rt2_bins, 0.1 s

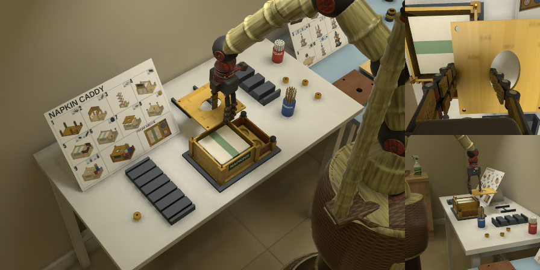R 497 325 165, 2 1 -100, 95 30 2, 59. Base. Camera -621 863 1447, 61 -25 -75, -38 -92 0

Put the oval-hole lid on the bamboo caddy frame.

0 108 128 123 128 128 128 158 128 128 128
